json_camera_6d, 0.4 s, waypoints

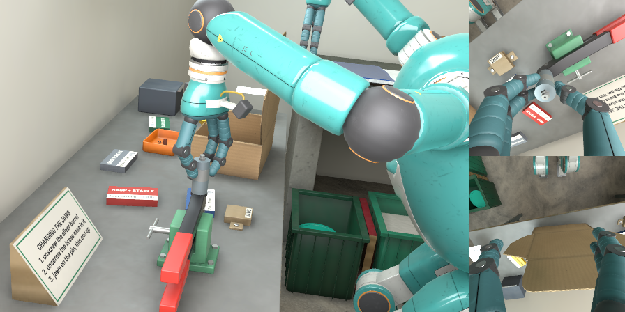R 177 -252 1280, -10 93 35, -23 32 -92, 126, tips 0 -75 146, 12 74 147, -12 74 147. L -56 18 906, -10 93 35, -63 21 -75, 17, tips 0 17 145, 12 -18 146, -12 -16 146. Base. Camera 480, 10 -93 -35
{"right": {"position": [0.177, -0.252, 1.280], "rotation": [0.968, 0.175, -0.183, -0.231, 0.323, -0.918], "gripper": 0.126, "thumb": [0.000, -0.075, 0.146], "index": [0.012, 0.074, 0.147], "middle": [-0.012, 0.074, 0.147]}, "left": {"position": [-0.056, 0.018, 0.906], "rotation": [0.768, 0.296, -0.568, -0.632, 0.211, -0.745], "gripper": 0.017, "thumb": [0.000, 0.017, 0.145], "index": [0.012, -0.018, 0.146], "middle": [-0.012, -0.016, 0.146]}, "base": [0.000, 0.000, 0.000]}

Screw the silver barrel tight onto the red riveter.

{"right": {"position": [0.178, -0.252, 1.280], "rotation": [0.968, 0.175, -0.182, -0.231, 0.323, -0.918], "gripper": 0.126, "thumb": [0.000, -0.075, 0.146], "index": [0.012, 0.074, 0.147], "middle": [-0.012, 0.074, 0.147]}, "left": {"position": [-0.054, 0.018, 0.906], "rotation": [-0.025, 0.346, -0.938, -0.994, -0.107, -0.013], "gripper": 0.002, "thumb": [0.000, -0.001, 0.137], "index": [0.012, -0.003, 0.141], "middle": [-0.012, -0.003, 0.141]}, "base": [0.000, 0.000, 0.000]}
